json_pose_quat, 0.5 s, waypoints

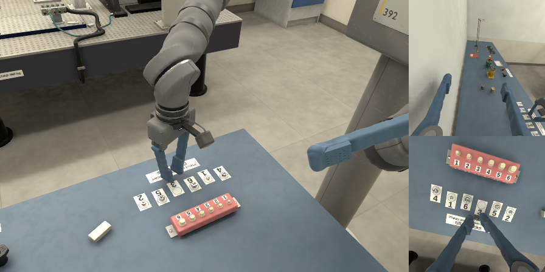R 653 -77 29, 0 0 -100, 91 41 0, 16. L 646 304 345, 90 -11 -41, -14 -99 -5, 124. Camera 865 368 558, -42 -64 -65, -86 50 6
{"right": {"position": [0.653, -0.077, 0.029], "rotation": [0.000, -0.544, -0.839, -0.002], "gripper": 0.016}, "left": {"position": [0.646, 0.304, 0.345], "rotation": [0.018, 0.837, -0.071, 0.542], "gripper": 0.124}}

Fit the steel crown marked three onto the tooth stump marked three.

{"right": {"position": [0.650, -0.076, 0.014], "rotation": [0.001, -0.544, -0.839, 0.004]}}
